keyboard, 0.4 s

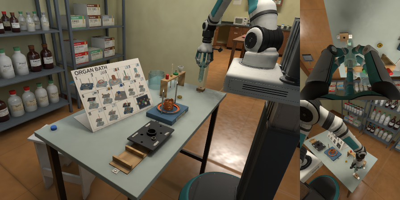R 379 352 1335, 0 100 0, -100 0 0, 27, tips 0 -20 146, 21 -7 146, 13 18 146, -13 17 146, -19 -6 146. Base. Camera 552, 2 43 90, 100 -5 0

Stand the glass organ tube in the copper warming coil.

> a52 r41 s70 x15 thumb 0 2 -1 index -2 0 -1 middle -2 -2 -1 ring 2 -1 -1 little 2 1 -1
